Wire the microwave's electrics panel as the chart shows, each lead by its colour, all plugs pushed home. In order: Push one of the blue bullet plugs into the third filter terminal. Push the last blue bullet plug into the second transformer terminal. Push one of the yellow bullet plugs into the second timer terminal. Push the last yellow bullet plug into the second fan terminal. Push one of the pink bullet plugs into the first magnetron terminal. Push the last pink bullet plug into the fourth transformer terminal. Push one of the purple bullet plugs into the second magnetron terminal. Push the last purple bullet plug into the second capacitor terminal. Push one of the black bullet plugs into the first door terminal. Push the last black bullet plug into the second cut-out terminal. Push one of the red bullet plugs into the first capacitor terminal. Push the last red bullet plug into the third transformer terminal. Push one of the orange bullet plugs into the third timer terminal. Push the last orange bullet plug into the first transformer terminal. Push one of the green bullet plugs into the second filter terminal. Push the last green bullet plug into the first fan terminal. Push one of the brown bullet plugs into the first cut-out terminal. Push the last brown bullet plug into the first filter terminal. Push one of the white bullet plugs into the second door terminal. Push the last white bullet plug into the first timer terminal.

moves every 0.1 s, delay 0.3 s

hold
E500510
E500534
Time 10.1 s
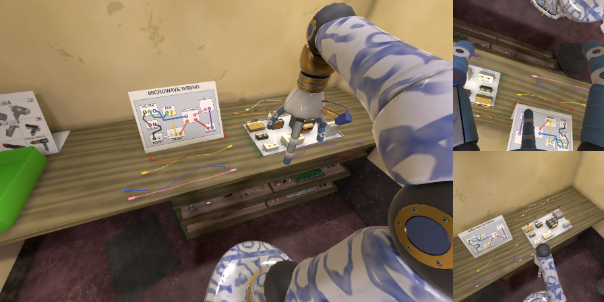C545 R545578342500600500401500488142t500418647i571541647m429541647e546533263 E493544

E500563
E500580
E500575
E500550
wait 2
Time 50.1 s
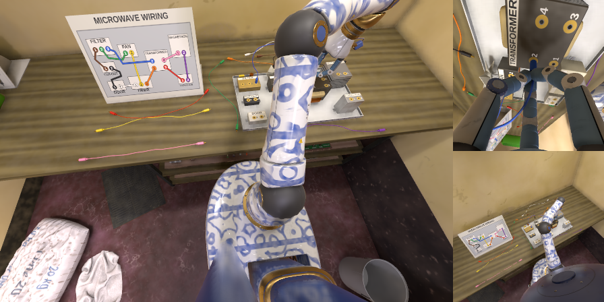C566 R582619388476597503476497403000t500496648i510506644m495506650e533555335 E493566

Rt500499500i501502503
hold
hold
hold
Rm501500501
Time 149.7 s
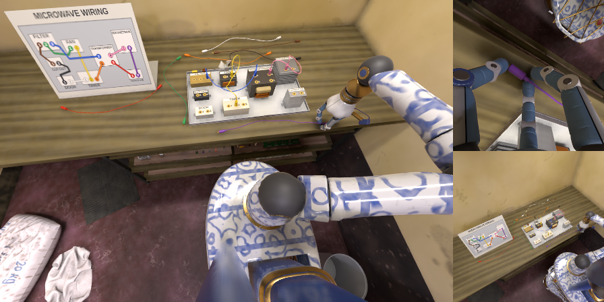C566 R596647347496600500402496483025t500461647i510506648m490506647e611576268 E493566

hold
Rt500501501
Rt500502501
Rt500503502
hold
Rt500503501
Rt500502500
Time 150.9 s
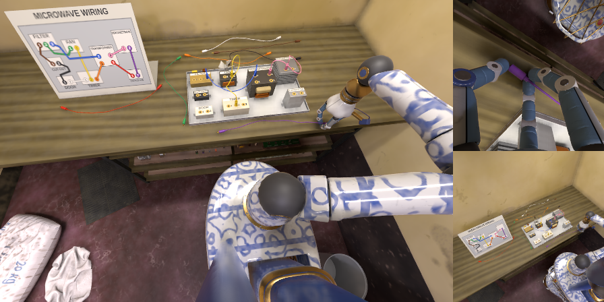C566 R596647347497600500402497483021t500462647i507504647m493505647e611576268 E493566

R496500499505500472500t500500502e482470517
R496500499505500472500m500501500e482474525
R496501499505500471500i500500499e480476534
R496501500504500473500e480482539
R497500500504500478500e484490536
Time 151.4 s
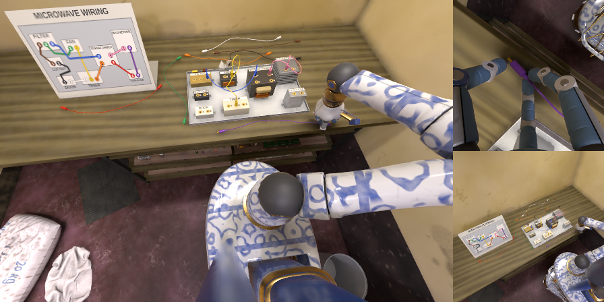C566 R595647347533594506407533484022t500459645i507504647m493503646e604563272 E493566

R498500500503500486500
R499500500501500493500i499500500
hold
hold
hold
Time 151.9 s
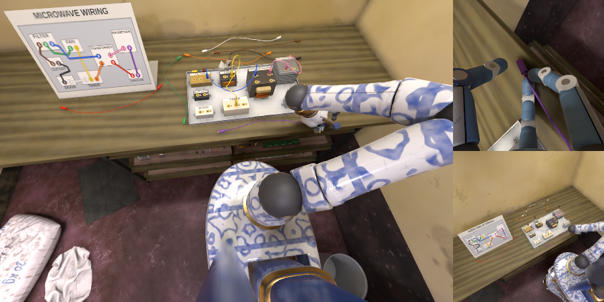C566 R594647347568572513429570488022t500460646i507504646m492504647e595555289 E493566

hold
Rt500501500i499499500m502499500
Rt500504500i496498500m505498500
Rt500505500
Rt500505500i495497499m506497499
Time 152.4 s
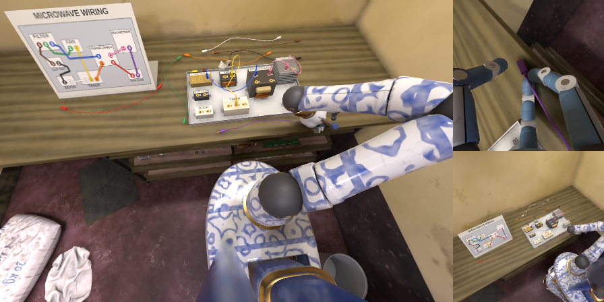C566 R594647347570571512431571487022t500460646i507504646m492504647e595555290 E493566

Rt500505500i493497499m506497499
Rt500505500
Rt500505500
Rt500505500i495499497
Rt500505500i496499497
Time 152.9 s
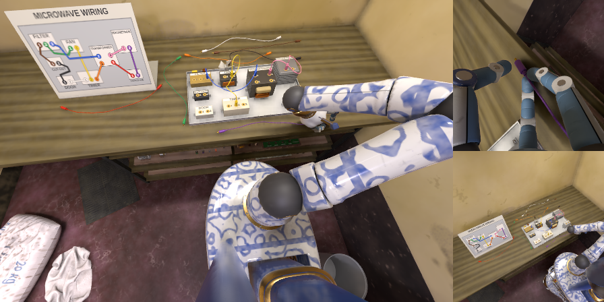C566 R594647347570571512431571487015t500467646i507502648m494502648e595555290 E493566

Rt500505500
Rt500505500
Rt500505500
Rt500505500
Rt500505500
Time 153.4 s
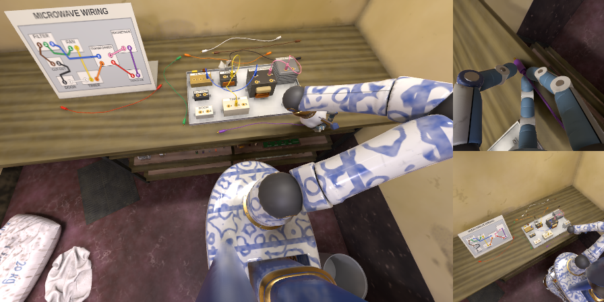C566 R594647347570571512431571487009t500475646i507501649m495501649e595555290 E493566

Rt500505500
Rt500505500
Rt500505500i495500498
Rt500505500
Rt500501499i494499497m506498497
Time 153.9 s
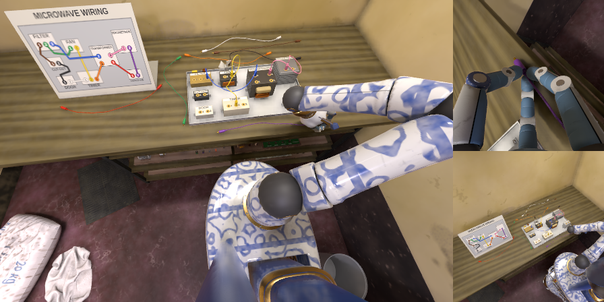C566 R594647347570571512431571487004t500483646i507501649m495501649e595555290 E493566

Rt500504498i488496494m511495494
Rt500506497i486495493m512494493
R500499500
R500491500t500505498
R500481500
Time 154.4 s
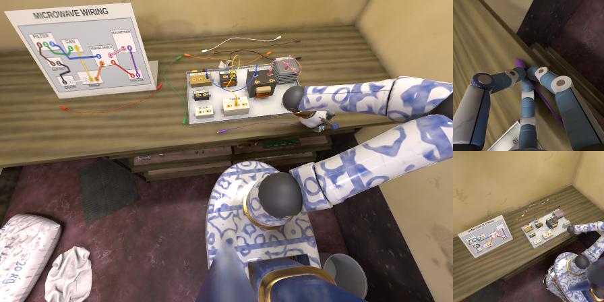C566 R594647347570571512431571487001t500487646i507502649m496501649e595555290 E493566

R503467500504503501500
R507456503509507503500i487495493e491483465
R513450505516513505500e494488460
R519450508523518507500e498495461
R521452509526520508500e500500465
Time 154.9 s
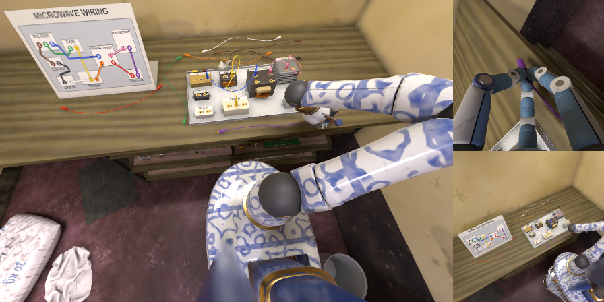C566 R595639347570571513430571490000t500488646i507501649m496500648e592551285 E493566

R522453510527521508500e501503471
R522454510526522509500e501503477
R523453510526522510500e502503482
R523454510526522510500e502503487
R523454510526522511500e501502491
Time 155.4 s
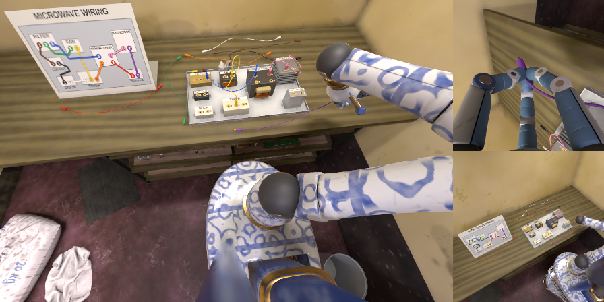C566 R604614352565573520426556537000t500488646i507501649m496500648e591548266 E493566

R522454510526522511500e500501495
R522454510525522512500e499500499
R522454510524522513500e499499503
R522454510524522513500e498498507
R522454510523522513500e498496510
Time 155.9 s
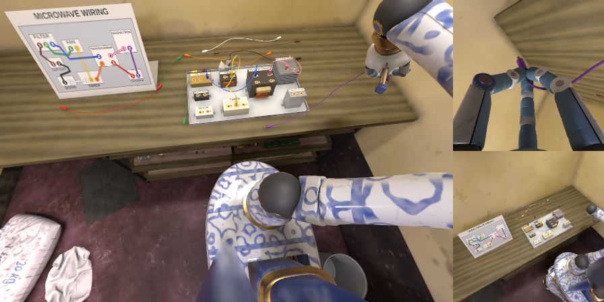C566 R615590357560575529443514581000t500488646i507501649m496500648e592550259 E493566

R521454510523522514500e497495513
R522454511523522514500e496495516
R522456511523522515500e496495520
R518469512520521516500e498497521
R512486513517520516500e500500519
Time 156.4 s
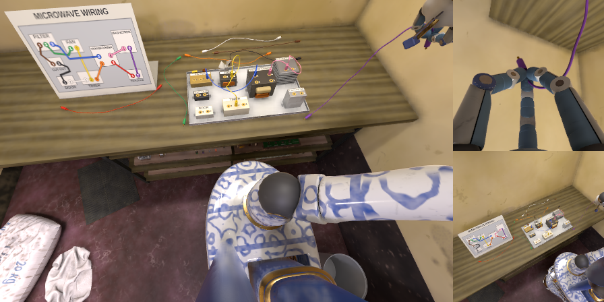C566 R627565362554576538483466592000t500488646i507501649m496500648e591548264 E493566

R502512513510514512500e504504509
R492535510502506507500e508508498
R484544510498501505500e509508496
R479544512497500505500e508507500
R474537515497500505500e504504505
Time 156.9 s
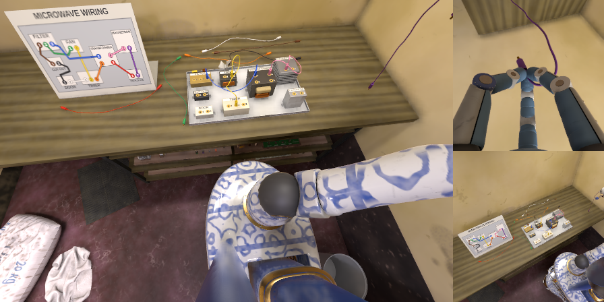C566 R634554369547577543527441576000t500488646i507501649m496500648e590547273 E493566

R469532517498499505500e502503510
R466526519498499505500e501502514
R464524521498499505500e500501518
R463523522498499505500e498501520
R461523523499499505500e498502521
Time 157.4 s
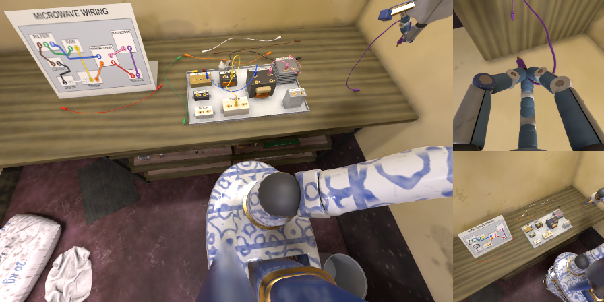C566 R622575376541582540533446578000t500488646i507501649m496500648e593550274 E493566

R461523523499499505500e498502523
R460524523499499505500e497503525
R459525524499499505500e496504527
R458526525499499505500e495506530
R458526525498499505500
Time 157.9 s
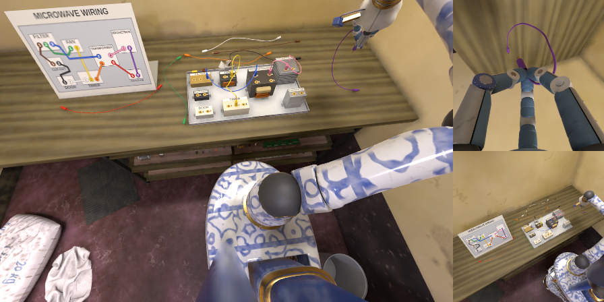C566 R601588387533586538536451580000t500488646i507501649m496500648e592551285 E493566

R458527525498499506500
R461529523499499506500
R468533519499498506500
R480531511499498506500
R493525504499499505500
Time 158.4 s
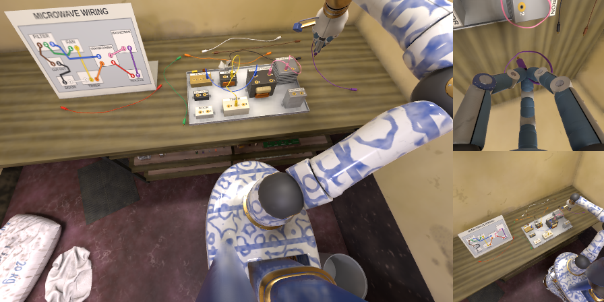C566 R579602400525590535539457582000t500488646i507501649m496500648e589554301 E493566

R499514500e507510502
R500505500
hold
hold
hold
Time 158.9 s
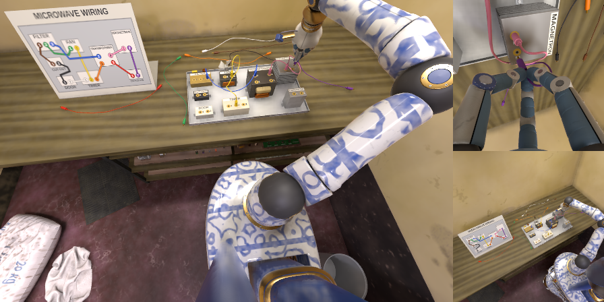C566 R570616405517593534541462583000t500488646i507501649m496500648e589560309 E493566

hold
hold
R497503499502501496500
R494505499503501493500
R493505499503501493500
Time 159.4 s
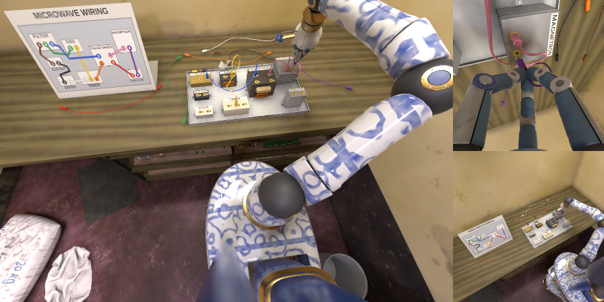C566 R570616405517593534541462583000t500488646i507501649m496500648e590560309 E493566

R497505499502501495500
R500504500501500497500
R502503501
R502503501
R502502501
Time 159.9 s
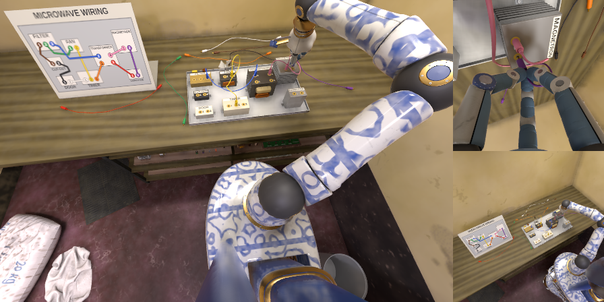C566 R568619405525589537539456581000t500488646i507501649m496500648e587557309 E493566

R502502500
R502502500
R501503500
R500503500
hold
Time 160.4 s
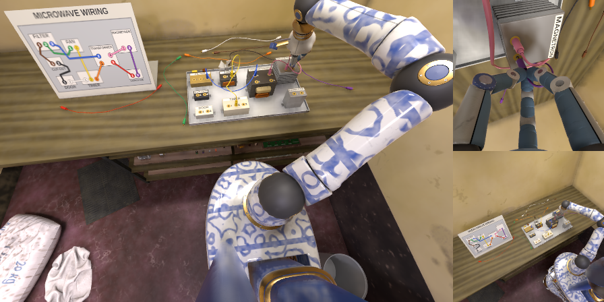C566 R569620406526589537538455581000t500488646i507501649m496500648e588558309 E493566

R500501500
hold
hold
R500502500
R500504500
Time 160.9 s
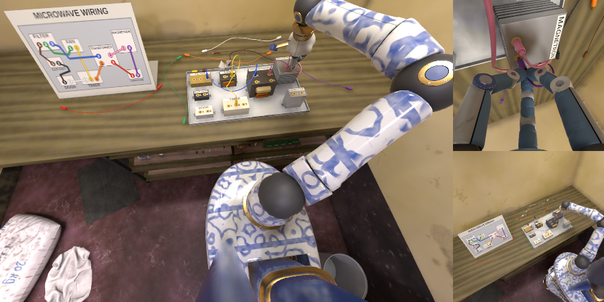C566 R569621406526589537538455581000t500488646i507501649m496500648e588558309 E493566

hold
hold
hold
R500503500494500504500i488496494m510496494
R500503501489500508500t500503499i494499496m505499496
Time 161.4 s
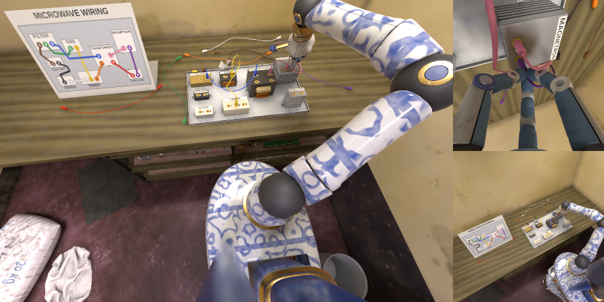C566 R569622406526589537538455581000t500488646i507501649m496500648e588558309 E493566

R501503502486500511500t500502501i500502498m498503498
R501503502485500511500i502503498m496504498
R501502502485500510500i502503499m496503499
R500501502486500509500i502502499m497502499
R500500501491500506500m498501500
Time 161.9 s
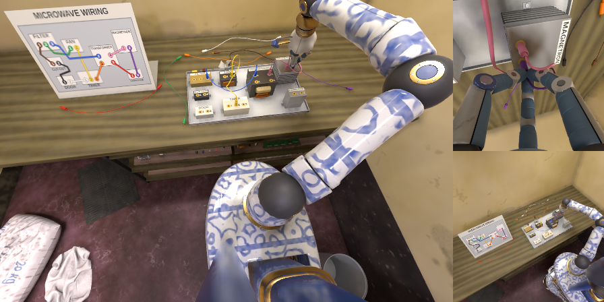C566 R569622405517595526542469586000t500489646i507503648m495502648e588562314 E493566

Ri501500500m500500501
R500500500i500499500m501499500
R500500500500500500500m501499500
Rt500503500i498498500m503498500
R500499500t500506500i496497500m504497500
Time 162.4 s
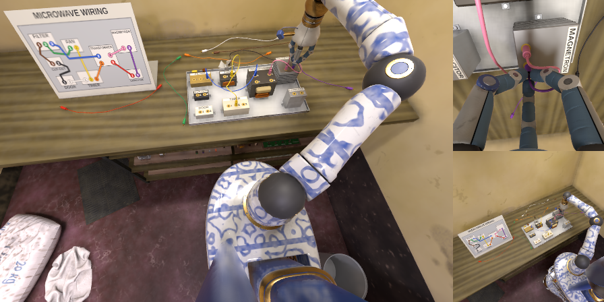C566 R569623405505600507544491589005t500490647i509506646m491506647e585568322 E493566

R500498500t500501500i501500500m503498500
R500499500t500506497i494496497m506496496
Rt500509495i491494495m510494494
R500502500t500508496
R501504500
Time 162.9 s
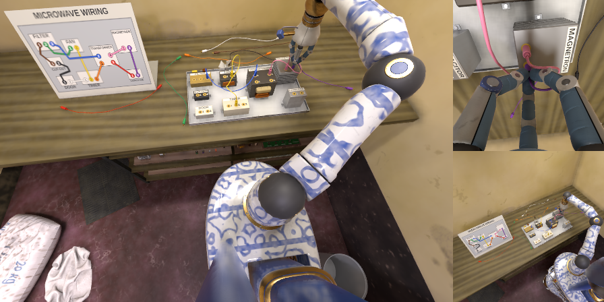C566 R569622405505600507544491589003t500492648i509506647m492504648e585568322 E493566

R501507500
R501510500
R500510500
R500511500t500508496i491494495
Rt500509496i490493494m510494494
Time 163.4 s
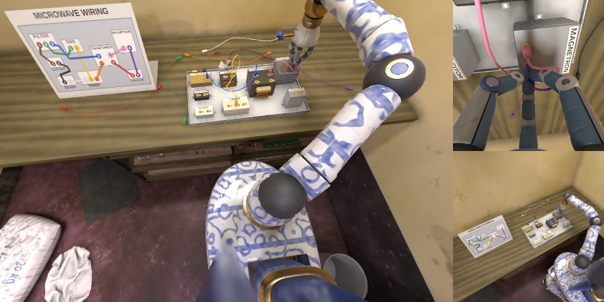C566 R569624405505600507544491589000t500493647i508505647m493504647e586568322 E493566

Rt500509496i488492494m512493493
R500503501t500509496i487491493m513492493
R500499501t500510495i486491492m514492492
Rm515491491
R499500500
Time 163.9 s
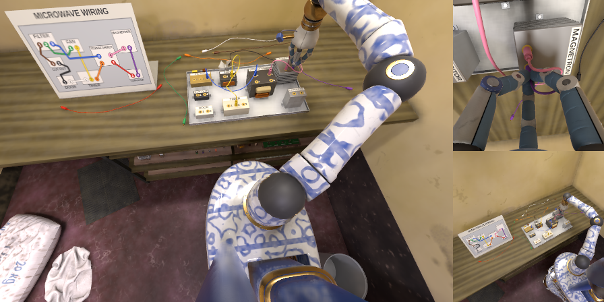C566 R569625405505600508544491589000t500494646i508506647m493504647e586568322 E493566

hold
hold
Ri486491491m514492491
Rt500504497i492494494m508496494
Rt500492499i503501498m496502498
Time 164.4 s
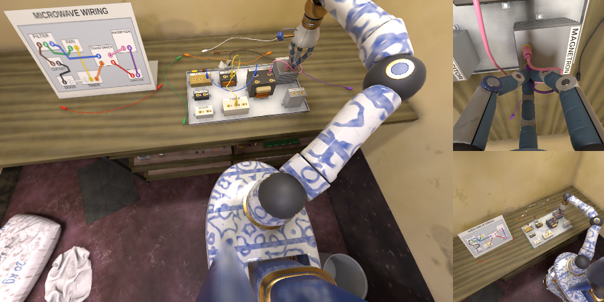C566 R569624405505600507544491589000t500494647i508506647m493504647e586568322 E493566

Rt500487499i510505499m489507499
Rt500484500i512506500m487508500
Rt500489501i510505501m490506501
Rt500495501i505503501m496503501
Ri501501500
hold
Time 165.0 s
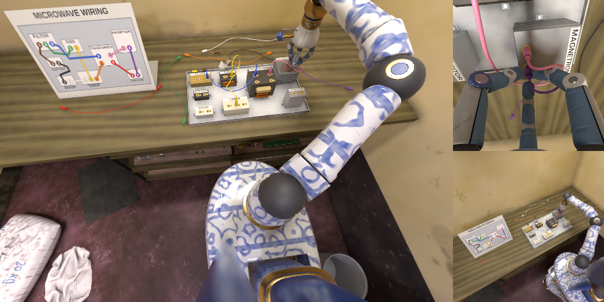C566 R569624405505600507544491589020t500482646i515509646m484509646e586568322 E493566

hold
Rt500501500
R500499500
R500498500
R500491500
R500485500
R500480500
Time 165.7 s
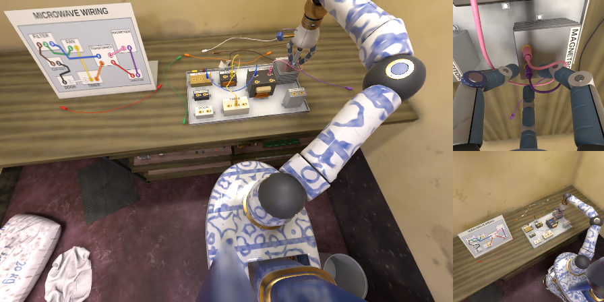C566 R569624405505600507544491589029t500477647i519511646m480512647e586568322 E493566

R500479500499500501500
R500477500498500501500
R500477500498500501500
R500477500498500501500
R500478500
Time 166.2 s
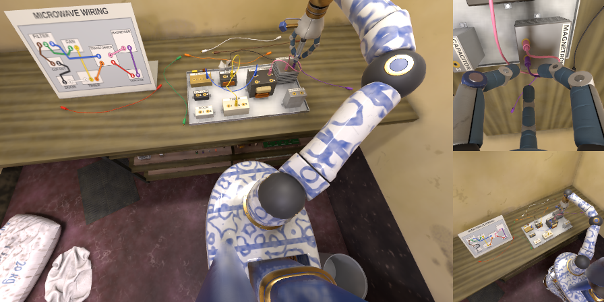C566 R569615405504600506544492589029t500478647i520511646m480512647e583566322 E493566

R500486500499500501500
hold
R500500500
hold
hold
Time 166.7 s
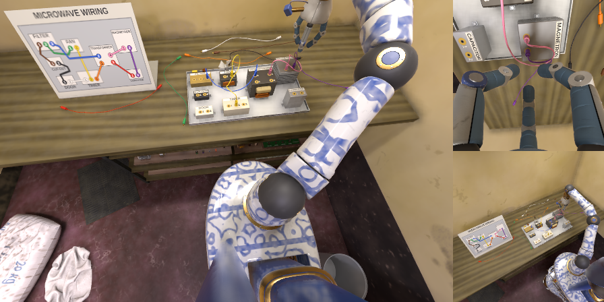C566 R569605405502600504545496589029t500478647i520511646m480512647e579563325 E493566

B505500500
B514500500
B525501500
B532501500
B536501500
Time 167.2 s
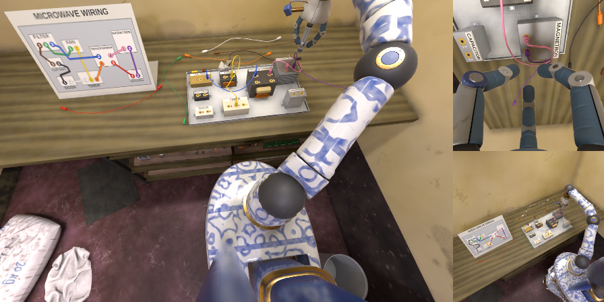C566 R569605405502600504544495589029t500478647i520511646m480512647e578563325 E493566

B537500501
B536500501
B530501500
B522501500
B513500500
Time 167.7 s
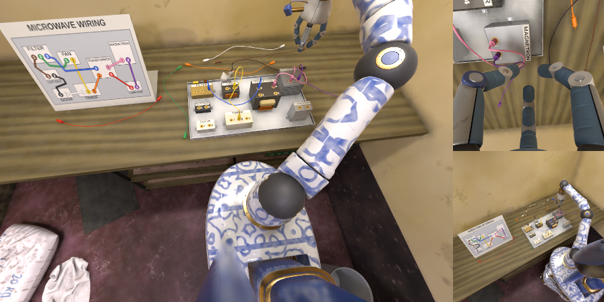C566 R569606405502600504544496589029t500478647i520511646m480512647e579563323 E493566

hold
hold
hold
hold
hold
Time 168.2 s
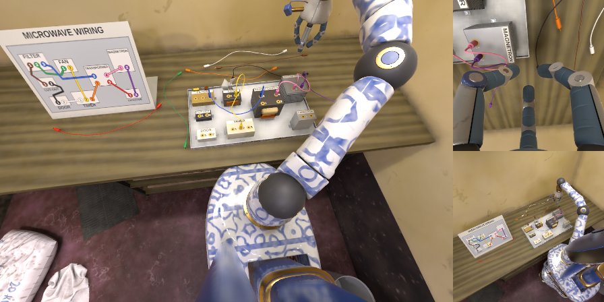C566 R569606405502600504544496589029t500478647i520511646m480512647e578563325 E493566

R507499496500495500500
R515499492500490500500
R526501487499482500500
R534504482499476500500
R540507479499471500500
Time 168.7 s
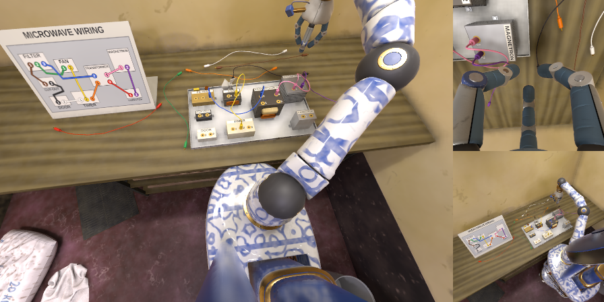C566 R571605404502600504540496591029t500478647i520511646m480512647e579563324 E493566

R544509477499469500500
R545513477499469500500
R546516476499468500500
R546520476500468500500
R545523477500468500500
